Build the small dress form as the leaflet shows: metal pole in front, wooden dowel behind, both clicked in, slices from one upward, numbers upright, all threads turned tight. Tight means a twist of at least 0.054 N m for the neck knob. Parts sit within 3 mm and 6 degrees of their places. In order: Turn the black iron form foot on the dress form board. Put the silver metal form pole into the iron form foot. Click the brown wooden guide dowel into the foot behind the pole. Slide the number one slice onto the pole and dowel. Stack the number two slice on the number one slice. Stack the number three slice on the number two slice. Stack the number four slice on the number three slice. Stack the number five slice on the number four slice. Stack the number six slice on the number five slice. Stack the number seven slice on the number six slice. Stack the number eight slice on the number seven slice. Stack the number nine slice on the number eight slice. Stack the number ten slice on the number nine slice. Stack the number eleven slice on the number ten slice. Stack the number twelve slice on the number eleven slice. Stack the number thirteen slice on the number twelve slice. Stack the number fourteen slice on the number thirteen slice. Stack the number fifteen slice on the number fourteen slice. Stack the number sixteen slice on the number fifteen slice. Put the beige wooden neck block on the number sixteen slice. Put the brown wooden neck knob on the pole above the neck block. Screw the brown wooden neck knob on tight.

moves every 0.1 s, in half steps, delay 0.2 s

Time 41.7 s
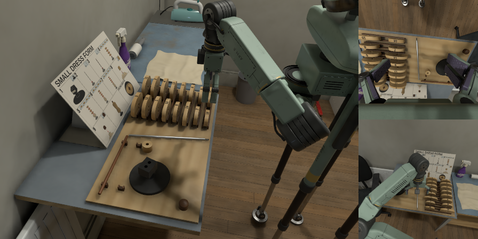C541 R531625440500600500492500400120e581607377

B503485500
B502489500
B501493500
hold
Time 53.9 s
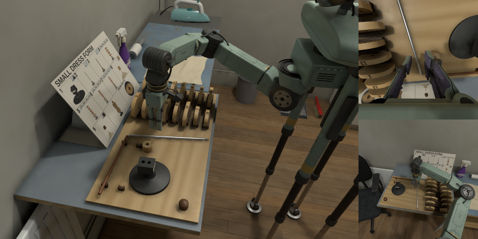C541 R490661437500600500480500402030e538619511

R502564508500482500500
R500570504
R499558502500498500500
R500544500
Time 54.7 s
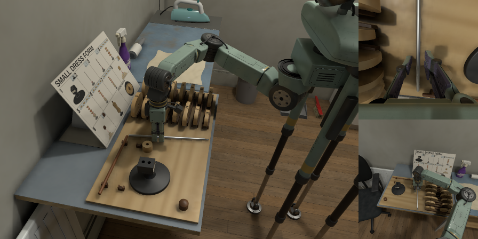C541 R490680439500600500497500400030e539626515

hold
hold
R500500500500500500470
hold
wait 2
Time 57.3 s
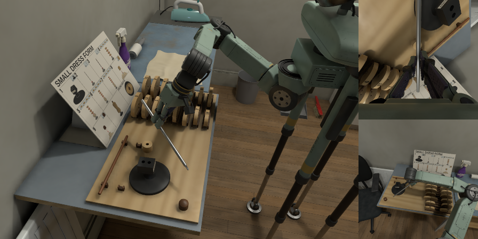C541 R492649424452587499425458449009e542611512

R502472471469544526500e498482483
R502472471467542527500e496486482
R502474471465540526500
R502474471462538527500
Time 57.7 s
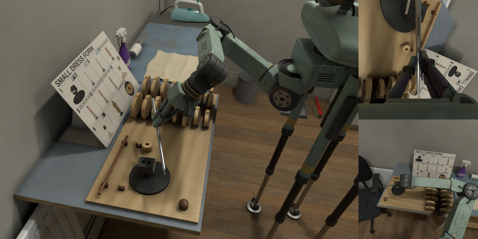C541 R492643418435576499425435488009e541607508

R502476471460536526500
R502478471459534525500
R501478473456532526500
R502478471455530528500
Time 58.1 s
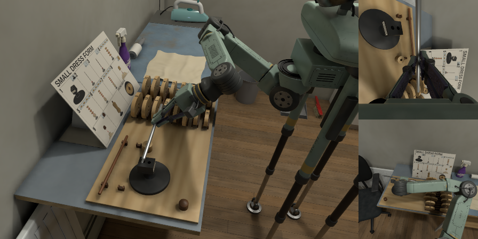C541 R492638412421561499442424528009e539605502

R502480471454526525500e478510465
R502480471451526526500e477514464
R504482472451522526500e479514463
R505482471450520527500e485502462
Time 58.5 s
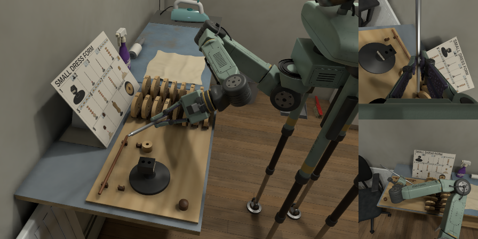C541 R493633405410543499466432565009e534607495

R502484471449518526500e486502460
R502486471449514526500
R504490472449512526500
R504494472449510526500e485508457
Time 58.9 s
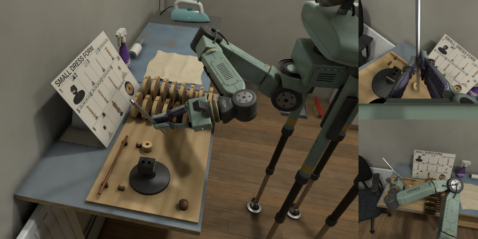C541 R493630399403523498488458590009e530609487

R503496474455508523500e493494459
R503498479462506520500e494496462
R497508485469504515500e495500472
R485520490479502509500e496500482
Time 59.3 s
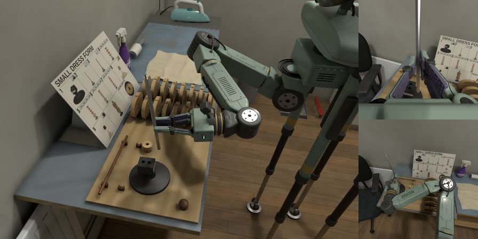C541 R494629393400505500499490599009e528610478

R478526495490500506500e502492488
R476526498e505488496
R482518499e503496499
R490508501e500500504
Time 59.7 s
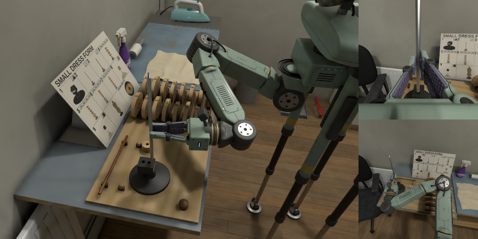C541 R490634392400500500500500600009e528609475

Re500502500
hold
hold
R502504501500502500500
R502508501
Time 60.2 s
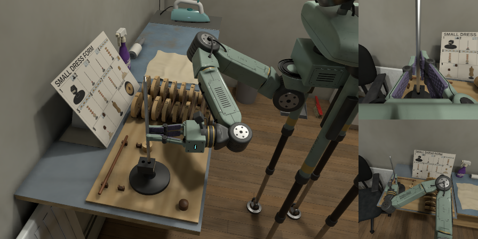C541 R489635392400500500500500600009e528609475

R502512501
R502512501
R500510500
R501510498
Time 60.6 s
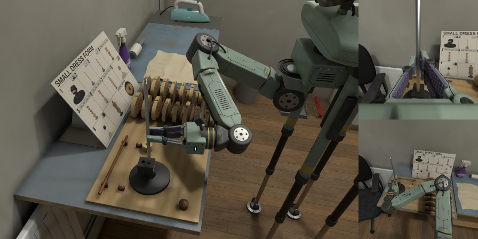C541 R489637392400500501501500600009e527610475

hold
R500502500
hold
hold
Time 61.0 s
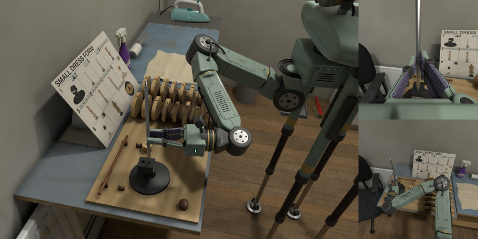C541 R489639392400500501501500600009e527611474

R500510500
R500520500
R500522500e499500490
R500520500e502490488
R500516500e504488489
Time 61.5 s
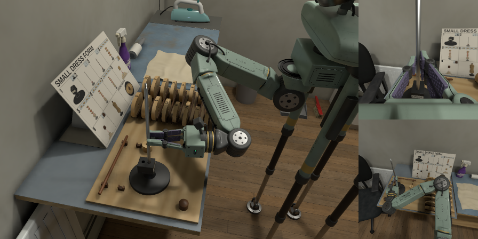C541 R489642392400500501501500600009e526612473

R500514500499500497500e505490491
R500512500
R500514500500500496500
R500516500
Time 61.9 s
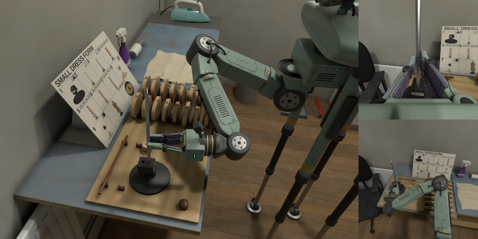C541 R489644392400499501501501600009e527609471

hold
R500510500500500496500
R500506500
R500500500499500497500
R500494500
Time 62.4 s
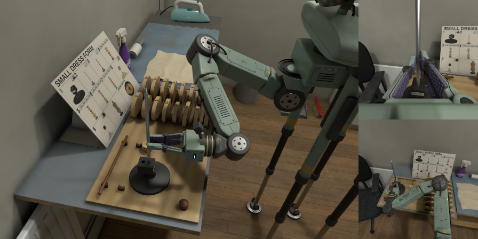C541 R489644392400499501501500600009e527609471

hold
R500494500500500500500
hold
hold
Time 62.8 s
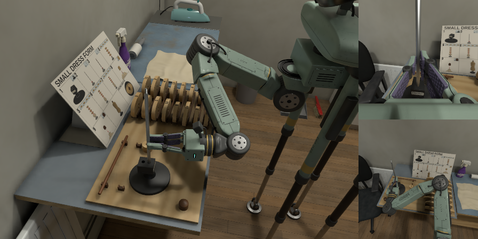C541 R489644392400501501501500600009e527609472

R500496500
R500498500499500502521
hold
hold
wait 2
